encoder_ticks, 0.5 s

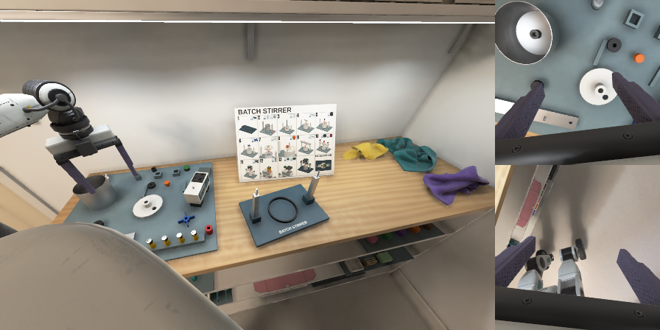R joints 116 62 -84 115 -66 110 -97, 360 -280 1129, 0 0 -100, -43 -90 0, 128. L joints 92 116 -84 104 -88 98 -118, 222 608 985, 0 -1 -100, 96 -28 1, 106. Torso joints 380. Base. Head 33 40. Camera 141 46 1359, 64 42 -64, 54 -84 0
3363,2756,1091,3355,1296,3300,943,128,3095,3363,1091,3226,1042,3158,703,106,380,0,0,2048,2423,2503

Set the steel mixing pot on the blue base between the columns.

3363,2756,1091,3355,1296,3301,943,128,3083,3358,1072,2988,1013,3130,474,106,380,0,0,2048,2423,2503
